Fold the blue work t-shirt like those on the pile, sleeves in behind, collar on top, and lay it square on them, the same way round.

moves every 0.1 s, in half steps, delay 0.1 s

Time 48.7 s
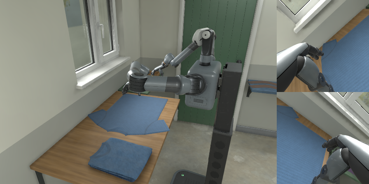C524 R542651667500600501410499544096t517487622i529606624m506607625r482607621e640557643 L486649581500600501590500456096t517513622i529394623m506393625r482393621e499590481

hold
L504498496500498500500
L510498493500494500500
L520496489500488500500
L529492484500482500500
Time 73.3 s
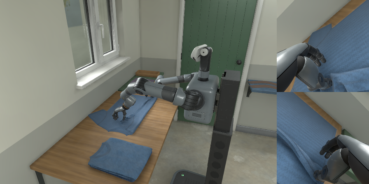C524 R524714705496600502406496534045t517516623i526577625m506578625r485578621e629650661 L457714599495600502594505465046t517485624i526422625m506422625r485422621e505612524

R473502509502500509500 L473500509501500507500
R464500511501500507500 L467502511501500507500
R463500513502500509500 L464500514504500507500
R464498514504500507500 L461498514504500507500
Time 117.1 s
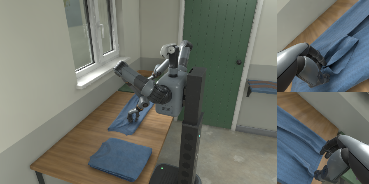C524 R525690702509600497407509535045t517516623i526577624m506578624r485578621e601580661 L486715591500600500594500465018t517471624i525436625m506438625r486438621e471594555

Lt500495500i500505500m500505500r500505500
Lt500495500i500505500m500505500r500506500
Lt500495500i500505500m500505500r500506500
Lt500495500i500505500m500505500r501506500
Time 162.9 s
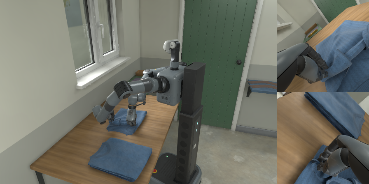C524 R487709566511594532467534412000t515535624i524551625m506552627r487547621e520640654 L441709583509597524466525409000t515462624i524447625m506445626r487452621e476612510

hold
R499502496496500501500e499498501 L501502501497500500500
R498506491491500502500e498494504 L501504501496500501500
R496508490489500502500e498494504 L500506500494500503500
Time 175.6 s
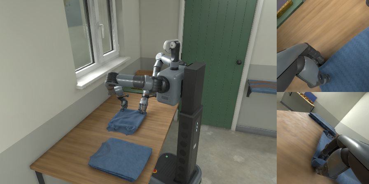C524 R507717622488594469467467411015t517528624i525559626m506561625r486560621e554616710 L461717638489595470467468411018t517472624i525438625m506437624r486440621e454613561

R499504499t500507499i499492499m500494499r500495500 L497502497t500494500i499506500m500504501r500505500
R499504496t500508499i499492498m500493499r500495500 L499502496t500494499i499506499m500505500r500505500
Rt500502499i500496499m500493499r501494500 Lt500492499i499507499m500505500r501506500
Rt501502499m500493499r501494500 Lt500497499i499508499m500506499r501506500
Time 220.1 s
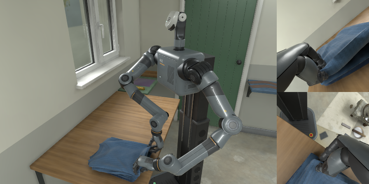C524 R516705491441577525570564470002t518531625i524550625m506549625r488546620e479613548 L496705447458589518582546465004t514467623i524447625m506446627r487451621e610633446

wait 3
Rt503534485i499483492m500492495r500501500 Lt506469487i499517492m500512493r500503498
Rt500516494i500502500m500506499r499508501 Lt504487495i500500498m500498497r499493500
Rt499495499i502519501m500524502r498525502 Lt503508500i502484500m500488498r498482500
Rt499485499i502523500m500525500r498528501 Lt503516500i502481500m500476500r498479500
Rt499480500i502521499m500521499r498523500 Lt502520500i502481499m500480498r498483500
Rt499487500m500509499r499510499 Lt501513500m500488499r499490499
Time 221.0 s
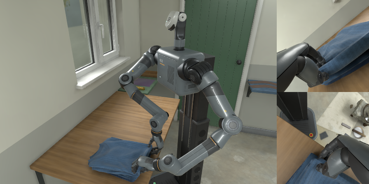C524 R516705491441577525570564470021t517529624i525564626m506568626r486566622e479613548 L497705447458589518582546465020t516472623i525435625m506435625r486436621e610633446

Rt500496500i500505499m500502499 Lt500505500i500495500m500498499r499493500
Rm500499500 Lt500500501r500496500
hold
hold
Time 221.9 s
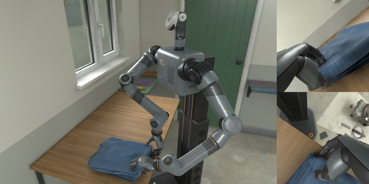C524 R516705491441577525570564470043t517517624i526576624m506576625r485576621e479613547 L497705447458589518582546465043t517483624i526424625m506424625r485424621e610633446

R503498500
R503500500
R503500500 L501500499
R501500499
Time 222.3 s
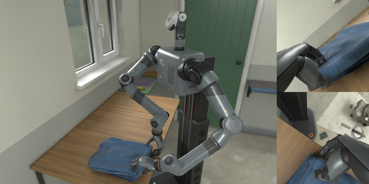C524 R517705491441577525570564470043t517517624i526576624m506576625r485576621e479613547 L497705447458589518582546465043t517483624i526424625m506424625r485424621e611633446

hold
hold
hold
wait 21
Re499486490
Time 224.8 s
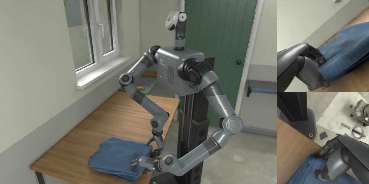C524 R517705491441577525570564470043t517517624i526576624m506576625r485576621e479613547 L498705446458589518582546465043t517483624i526424625m506424625r485424621e611633446

Re497464473
Re497448462
Re502444458
Re506442456
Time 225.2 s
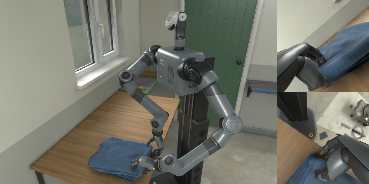C524 R517705491441576525570564470043t517517624i526576624m506576625r485576621e479606542 L497705446458589518582546465043t517483624i526424625m506424625r485424621e611633446

R501500501e512442457
R504496502t500495500i500505500m500506500r499506500e511456468 L504496499t500505500i500495500m500495500r500495500
R509492498t500489500i501511500m500511500r499511500e508478485 L511492498499500499500t500511500i501489500m500489500r499489500
R517486492500500497500t500484500i501516500m500516500r499516500 L517486495500500497500t500516500i501485500m500484500r499485500
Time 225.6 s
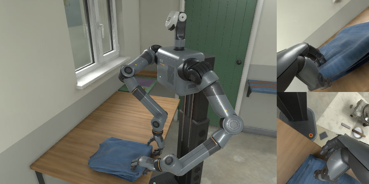C524 R518704491441577525570564470047t517515624i526579624m506579625r485579621e481595533 L498704446458589518582545465047t517485624i526421625m506421625r485421621e611633446

R525476488499500496500t500482500i502517500m500518500r498517500 L524476491499500496500t500518500i502483500m500482500r498483500
R527464488496500493500t500482499i502517500m500518500r499517500 L529466487497500494500t500517500i502484500m500482500r499485499
R526450493495500488500t500485498i501513499m500515500r499514500 L525456485496500490500t500515498i501488499m500485500r499487500
R521440497494500484500 L517446489495500486500i501493499
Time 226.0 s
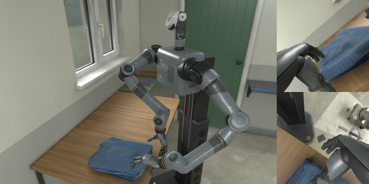C524 R523698488444580523573561468091t517493624i529601625m506601625r483600621e481592532 L504698444462591516584542464090t517506624i528400625m506400625r483402621e616627443

R517434501492500483500i500503499r500504500 L513440493494500484500i500496499r499494500
R511434503494502484500r500502500 L509438495492500483500i500497499
R508436509494504484500 L503436497492500483500r500498500
R505440514495506486500e469464534 L500436497494500484500
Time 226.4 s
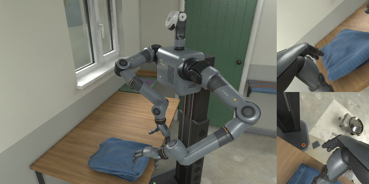C524 R527684488455587519580549465096t517487622i529606624m506607625r482607621e474586538 L507685442473596511588529462096t517513622i529394624m506393625r482394621e618609430

R504442519495508488500 L497438497495500486500
R503444524495510491500 L494438497496500487500e470412465
R505446528495510491500 L493436495493500487500
R504448534495510488500 L492438494493500487500
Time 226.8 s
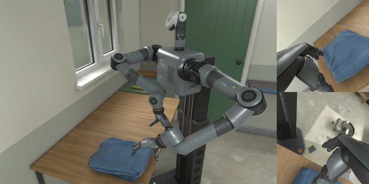C524 R528671493464592517581540458096t517487622i529606623m506607625r482607621e467578546 L506671441484598507591518462096t517513622i529394623m506393625r482393621e612588419

R503448538495512488500 L490438495495502486500
R500450544496512490500 L487438495495502486500
R498450548495510491500 L485438495495500486500
R501460543496508493500e490450545 L487448495496500490500
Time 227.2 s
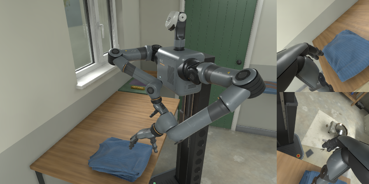C524 R529660502473595516580532449096t517487622i529606623m506607625r482607621e462573559 L504658440494600502592506460096t517513622i529394623m506393625r482393621e603567416

R503476530497504494500e513400499 L492466497497500494500
R499486514497504497500e535368470 L496482498499500496500
R502488493492508500500e569346445 L496486496499500496500
R504490502494506497500e609334429 L496484496
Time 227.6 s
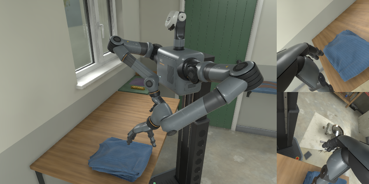C524 R529655507476596512579526444096t517487622i529606623m506607625r482607621e463554562 L503651440500600500592500461096t517513622i529394623m506393625r482393621e600561417

R497490530506500495500e611362446 L494482497500500497500
R493488537507500496500e564426484 L496484501499500496500
R495488530503502497500e521470508 L493482504497500497500
R493482531499504496500e500482527 L486474502497500494500
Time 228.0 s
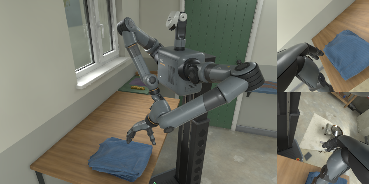C524 R530652511479597513578525443096t517487622i529606623m506607625r482607621e482527552 L502647439502600499592498461096t517513622i529394623m506393625r482393621e600561416

R491478538497506494500e490484545 L483468499496500493500
R494480535497506494500 L485470498496500493500
R499486528499504496500 L490476498497500494500
R499492517 L496486498
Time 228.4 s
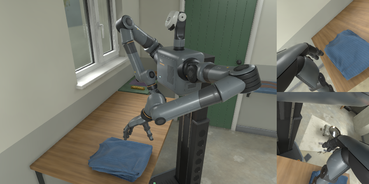C524 R528648518483598512577521440096t517487622i529606623m506607625r482607621e481524561 L499641439507600497592492461096t517513622i529394623m506393625r482393621e599563416

L499494499
hold
hold
hold
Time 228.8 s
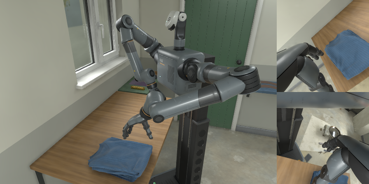C524 R528647520483598512577521440096t517487622i529606623m506607625r482607621e480524563 L499639438508600496592492461096t517513622i529394623m506393625r482393621e598564415

R500506500e500508500 L500506500e500506500
R500520500e500522500 L501520501e500520500
R500536500e499536499 L501536501e499536499
R500548500e496546496 L499548501e497548497
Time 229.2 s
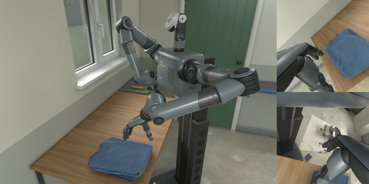C524 R528650520483598512577521440096t517487622i529606623m506607625r482607621e480526563 L499643439508600496592492461096t517513622i529394623m506393625r482393621e598566415

R500550500e495550494 L499552499e497552497
R500544500e497544497 L499546499e499546499
R500540500e500540500 L500540500e500540500
R501538501e501538501 L501536501e500538500
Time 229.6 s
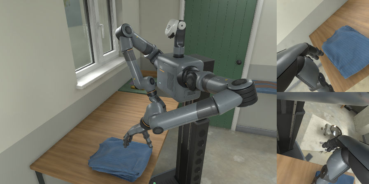C524 R528661520483598512577521440096t517487622i529606623m506607625r482607621e479536562 L498654438508600496592492461096t517513622i529394623m506393625r482393621e598576415

R501528501e505532509 L501528501e500530503
R501512501e507516510 L501514501
Re504504504
R500500500
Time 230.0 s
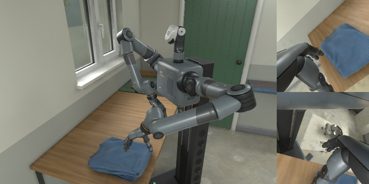C524 R528666520483598512577521440096t517487622i529606623m506607625r482607621e480543563 L499658438508600496592492461096t517513622i529394623m506393625r482393621e598582415

hold
hold
hold
L499498501
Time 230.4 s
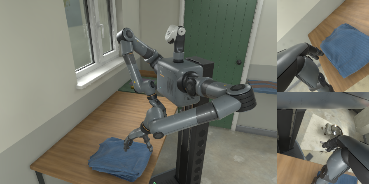C524 R528666520483598512577521440096t517487622i529606623m506607625r482607621e480543563 L499658438508600496592492461096t517513622i529394623m506393625r482393621e598582415

L493496504504498502500
L486492508510496505500
L477488510514496509500
L470484512518494513500e497514497
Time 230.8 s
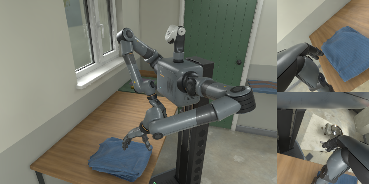C524 R528666520483598512577521440096t517487622i529606623m506607625r482607621e480543563 L496657440505600501592496462096t517513622i529394623m506393625r482393621e598584415

L461480511522492515500e493514495
L454474510526490517500e492522494
L447468505529486520500e492528494
L442466499533482521500e492532494
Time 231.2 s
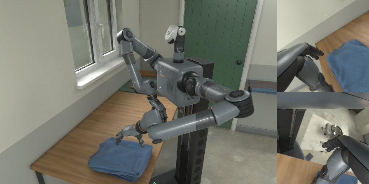C524 R528666520483598512577521440096t517487622i529606623m506607625r482607621e480543563 L487652443493598519594513469096t517513622i529394623m506393625r482393621e597588414

L435464492536478524500e489538494
L433466480536474524500e489540494
Re499500499 L429468468536470521500e483540494
L428476458536466518500e479542495
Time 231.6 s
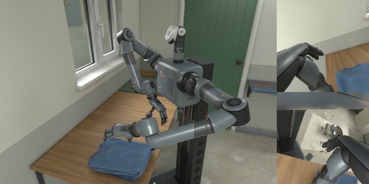C524 R528666520483598512577521440096t517487622i529606623m506607625r482607621e480543564 L472643440472587541594534492096t517513622i529394623m506393625r482393621e595595412

L430488448536464516500e475548496
L433506439536462510500e470548497
L437524435537458504500e469546499
L443544438535458497500e466548502
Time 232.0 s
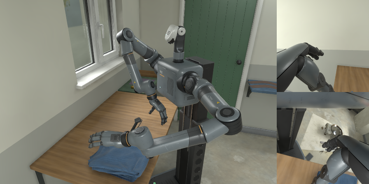C524 R528666520483598512577521440096t517487622i529606623m506607625r482607621e480543563 L456641428451569553587540528096t517513622i529394623m506393625r482393621e589605411

L450566446536460489500e462546503
L456586456535462482500
L464604473534466474500
L471614489532472467500e452538509
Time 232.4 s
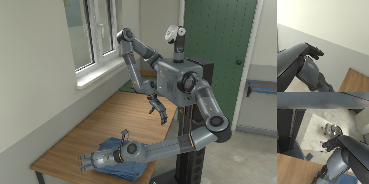C524 R528666520483598512577521440096t517487622i529606623m506607625r482607621e480543563 L445657417442560555577518561096t517513622i529394623m506393625r482393621e580614412

L476622509530476462500e447540514
L476630536527482453500e433540519
L467612550518486445500e417532522
L464578558508494444500e407516523
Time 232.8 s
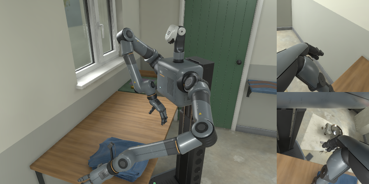C524 R528666520483598512577521440096t517487622i529606623m506607625r482607621e480543563 L439684421453564561566480572096t517513622i529394623m506393625r482393621e567622415

R499500501 L465544557499500449500e407502526
L471520557493504452500e413492529
L481508556490506454500
L488498555490506457500
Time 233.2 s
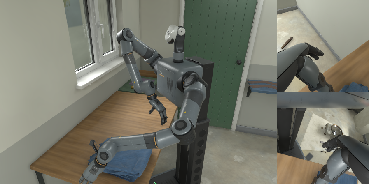C524 R528666520483598512577521440096t517487622i529606623m506607625r482607621e480543563 L433694435481577561554457572096t517513622i529394623m506393625r482393621e548624420

L492488551492508461500
L498484548491510464500
L503480544493510469500
L506478538493508471500
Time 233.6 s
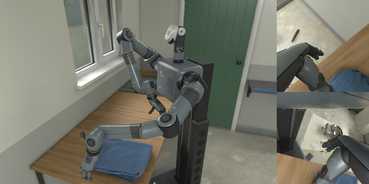C524 R528666520483598512577521440096t517487622i529606623m506607625r482607621e480543563 L433692444504582557546448572096t517513622i529394623m506393625r482393621e532620428

L506478530492508477500e459474524
L506480524494506481500
L504484519495504486500
L504490513499504490500
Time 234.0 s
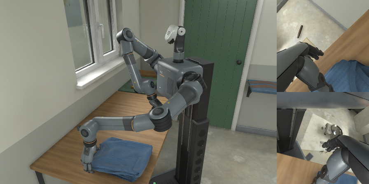C524 R528666520483598512577521440096t517487622i529606623m506607625r482607621e480543563 L435687452523582552539443573096t517513622i529394623m506393625r482393621e524615433

L503494506499502496500
L501498501
hold
hold
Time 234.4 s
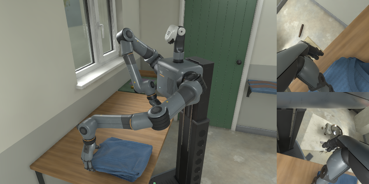C524 R528666520483598512577521440096t517487622i529606623m506607625r482607621e480543563 L435686453527582550538443573096t517513622i529394623m506393625r482393621e522614434

R489500500500502500500t500504501i500496501m500496499r500496500 Lt500497501i500504501m500504500r500504500
R476500498499504499500t500509502i499491502m500491500r501490500 L500502500t500491502i499509502m500509500r501509500
R461500496499508499500t500511502i499489501m500488500r501488500 L500504500t500489502i499511501m500511500r501511500
R445500494499510496500t500513501i499487500m500488500r501488500 L499506501t500489501i499513500m500511500r501511500
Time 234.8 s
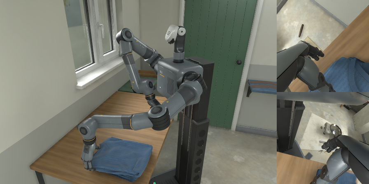C524 R525666519484598512576520438091t517493623i528600625m506601625r483600621e479543566 L435686453526582550539443573091t517507624i528400625m506399625r483400621e522614434

R431500490497512497500t500511500i499490500m500488500r501488500e467526558 L499508501t500489500i499510500m500511500r501511500
R423502490497514497500t500509500i499489500m500488500r501488500 L500508503t500491500i499511500m500511500r501511500
R418504491497516497500t500510500i499489500m500488500r501488500 L501508501t500491500i499511500m500512500r501511500
R420502493497516497500t500511500i499490500m500488500r501488500e478534561 L500510500501502499500t500490500i499510500m500511500r501511500
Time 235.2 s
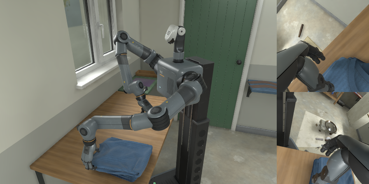C524 R509666517488599511570517430063t517506624i527585625m506586625r484585621e472548578 L435688453527582550539443573064t517494624i527414625m506413625r484413621e522615435

R421502491497516497500t500510500i499489500m500488500r501488500e481534556 L500508500t500491500i500504500m500505500r500505500
R422502493496516496500t500509500i499488500m500488500r501488500e487530545 L500508500500500500500t500502500m500501500r500504500
R424502494496514496500t500509500i499494500m500495500r500495500e490526539 L500508500t500494499i500506499m500504499
R425504493496514498500t500509500i499494500m500495500r500495500e492526532 L501510501t500500499i500502500m500502500
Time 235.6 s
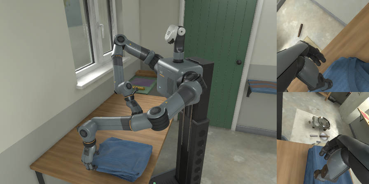C524 R492666516493599510561512422037t517518624i526571625m506571625r485571621e468556590 L435690453527582551539442572051t517488624i526421625m506420625r485421621e522616436

R428504493496516498500t500506499i500494499m500497500e492528529 L501508501t500496500m500502500
R429504494497516497500t500501500i500497500m500498500e490534531 L503508500
R431510496496516498500t500504499i500497499m500499499 L500508500i500499500
R432520497494516497500t500501500i500501500m500499500 L500510500
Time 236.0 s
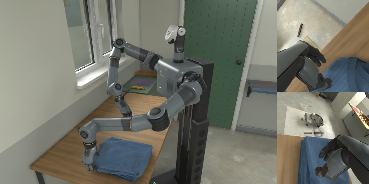C524 R476668514496600508552509415026t517524624i525566625m506568625r486568621e466562597 L436692453527582551539442572045t517485624i526423625m506422625r485422621e522617436

R436532499494518497500 L501508501
R436542499494518500500 L501510501
R438552498494516500500 L500510500
R442558499496516498500 L500508500
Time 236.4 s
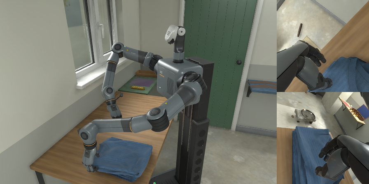C524 R461675514498600504540504409025t517526624i525567625m506567625r486568621e463571600 L436694454527582551539442572045t517484624i526423625m506422625r485422621e521618437

R449554501496516498500 L500506500
R460546501494512500500 L500506500
R472534502496508501500 L503504500
R483522502499506501500 L503502500
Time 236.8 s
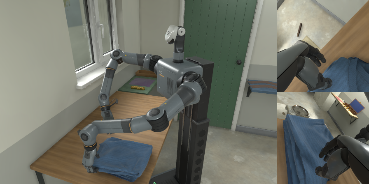C524 R451687514500600501531501405025t517526624i525567625m506567625r486568621e461583601 L435696454527582551539442572045t517484624i526423625m506422625r485422621e521619438

R492510500
R497502500500502500500
L500500500
hold
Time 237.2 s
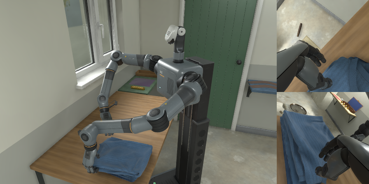C524 R449689514500600501529501404025t517526624i525567625m506567625r486568621e460586601 L436696454527582551539442572045t517484624i526423625m506422625r485422621e521619438

R501502501
R500506500 L500504500
R500512497 L500510503
R499522499 L500518503
R497530500 L500524503
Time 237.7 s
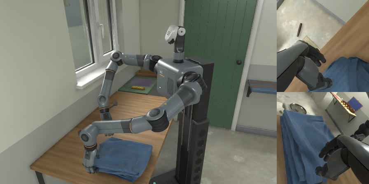C524 R449690514500600501529501404025t517526624i525567625m506567625r486568621e460587601 L436697454527582551539442572045t517484624i526423625m506422625r485422621e521619438

R497534500 L498526504
R499532499 L498524504
R499526499 L500520506
R499518499 L501512501
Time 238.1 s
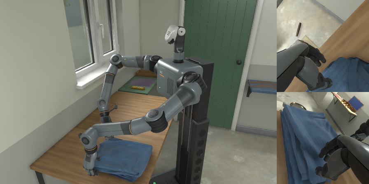C524 R448697514500600501529501404025t517526624i525567625m506567625r486568621e460593599 L435702455527582551539442572045t517484624i526423625m506422625r485422621e520622441

L501506501
hold
L500500500
hold
